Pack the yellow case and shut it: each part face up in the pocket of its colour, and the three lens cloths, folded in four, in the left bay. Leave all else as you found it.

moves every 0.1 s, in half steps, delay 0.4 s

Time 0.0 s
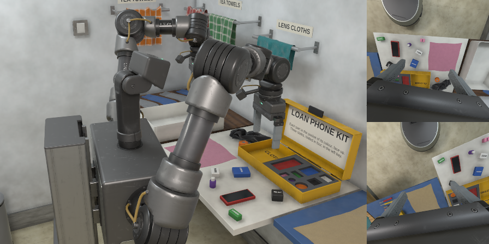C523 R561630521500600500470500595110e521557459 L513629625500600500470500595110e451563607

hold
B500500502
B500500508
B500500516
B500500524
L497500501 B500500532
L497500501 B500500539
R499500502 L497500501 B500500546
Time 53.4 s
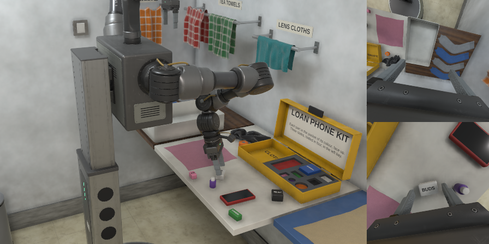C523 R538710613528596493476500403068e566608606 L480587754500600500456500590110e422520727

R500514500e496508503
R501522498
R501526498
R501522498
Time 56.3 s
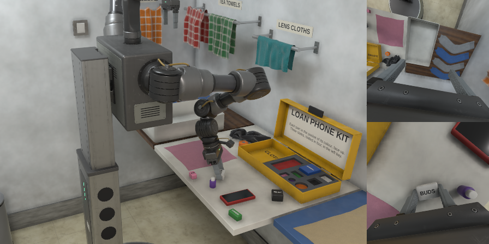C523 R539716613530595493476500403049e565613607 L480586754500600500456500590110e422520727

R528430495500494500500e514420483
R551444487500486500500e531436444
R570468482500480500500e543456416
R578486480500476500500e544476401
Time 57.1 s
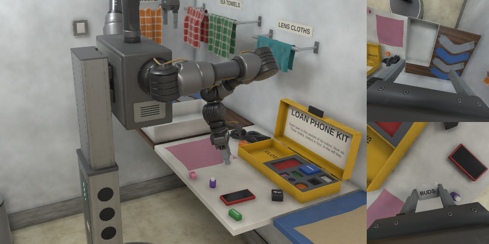C523 R548697611530595495484500401049e570592598 L480586754500600500456500590110e422520727

R582498480500476500500e515526375
R583498478500476500500e507516394
R583498478500476500500
R580496481501476498500
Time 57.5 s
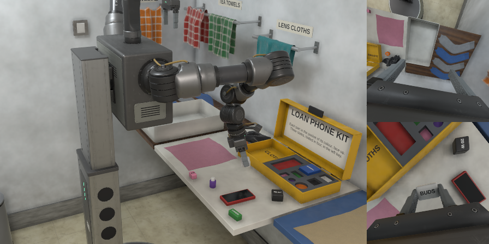C523 R565697607531595500501500400049e578591575 L480586754500600500456500590110e422520727

R580496481501476498500
R581498479501476498500
R582498480500476500500
R582500480500476500500e492512454
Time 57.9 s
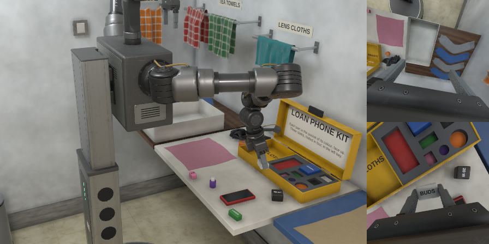C523 R582697602530595505517500402049e580594553 L480586753500600500456500590110e422521727

R581500482500478500500e494514467
R581502482501482498500
R582502484501488498500
R582504484
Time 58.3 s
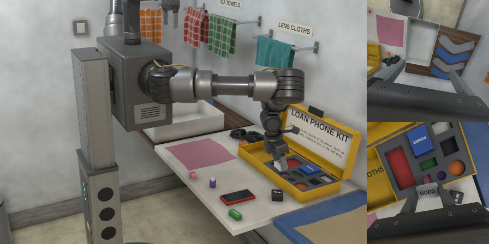C523 R598696598529595510533500406049e578595540 L480586754500600500456500590110e422521727

R583506487
R582510489
R582516498
R576522504
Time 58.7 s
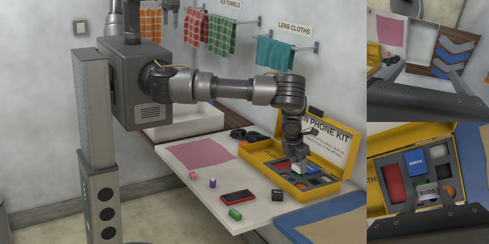C523 R615697595527595514545501411049e578597536 L480586754500600500456500590110e422521727

R559524510
R540520511
R519512506
hold
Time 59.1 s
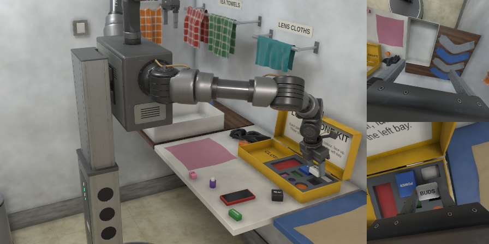C523 R632699593527595515546501411049e579601542 L480586754500600500456500590110e422521727

hold
hold
hold
hold
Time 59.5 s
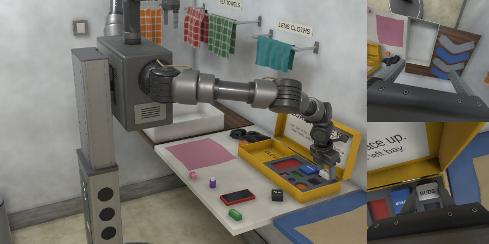C523 R641703594527595515546501411049e580606551 L480586754500600500456500590110e422521727

R499502502
R501504503
R501508503
R500508500
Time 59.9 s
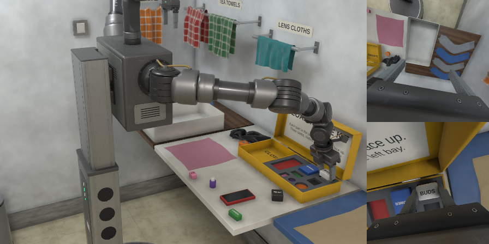C523 R641703594528595515545500411049e580606551 L480586754500600500456500590110e422521727

R500508500
R500506500
hold
hold
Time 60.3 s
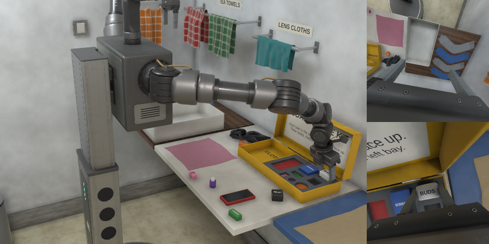C523 R641704595528595515545500411049e580606551 L480586754500600500456500590110e422521727

hold
R500500500499500502510
hold
hold
hold
